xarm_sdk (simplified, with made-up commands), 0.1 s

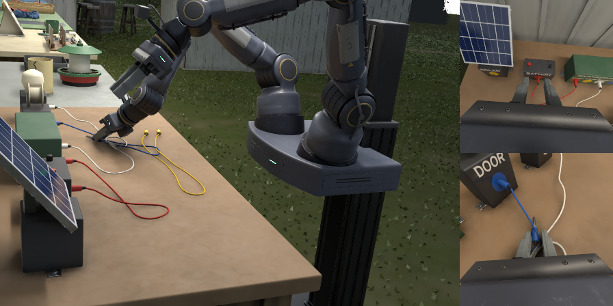R 602 -271 20, 48 -60 -64, -78 -63 0, 20. L 646 218 268, 71 0 -71, 0 -100 0, 30. Base. Camera 858 1315 502, -38 -87 -30, -92 37 9
right.set_servo_cartesian([601.5, -271.5, 19.9, 180.0, -50.1, -51.3])
right.set_gripper_position(152)
left.set_servo_cartesian([646.4, 217.6, 267.8, -179.7, -44.9, -0.3])
left.set_gripper_position(228)
base.move(0.0, 0.0, 0.0)

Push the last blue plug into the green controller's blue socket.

right.set_servo_cartesian([601.2, -271.1, 19.3, 180.0, -50.0, -51.3])
right.set_gripper_position(0)
left.set_servo_cartesian([646.5, 217.7, 267.7, -179.7, -44.9, -0.3])
base.move(-0.1, 0.0, 0.0)
